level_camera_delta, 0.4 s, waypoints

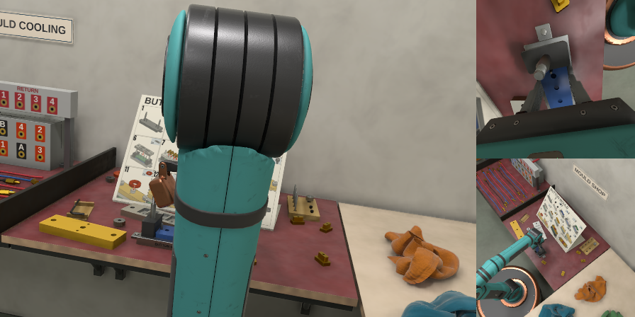R -48 410 900, 0 100 0, -14 0 -99, 50. Base. Camera 444, 3 24 97, 99 -11 0

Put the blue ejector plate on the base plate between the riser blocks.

R500502501500499500514
